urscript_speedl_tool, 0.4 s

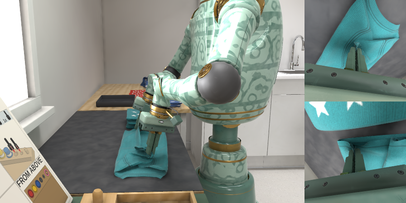R -63 344 1171, -39 92 -3, 92 39 5, 4. L -8 336 870, -23 97 -1, -90 -22 -38, 3. Base. Camera 1180, 0 20 98, 100 1 0

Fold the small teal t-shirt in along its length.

speedl(in_tool([0.002, 0.013, -0.004, -0.05, 0.00, 0.01]), a=5) # right
rq_move(207) # right
speedl(in_tool([0.002, -0.006, 0.001, 0.03, 0.01, 0.06]), a=5) # left
rq_move(209) # left
set_base([0.000, 0.000, 0.000])
